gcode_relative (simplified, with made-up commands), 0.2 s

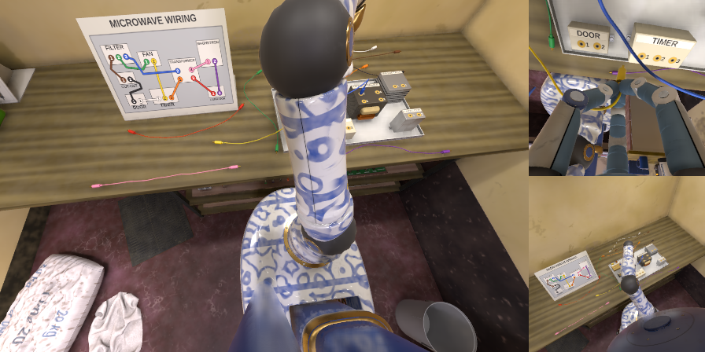R 403 -84 1000, -29 0 -96, -35 -93 11, 0, tips 0 -5 147, 10 6 146, -4 4 149. Base. Head -7 66. Camera -1 144 1455, 41 -5 -91, -12 -99 0

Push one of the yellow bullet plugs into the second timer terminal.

G91 G1 X-8.1 Y-43.7 Z-0.4 A7.0 B2.8 C4.0 S0.0
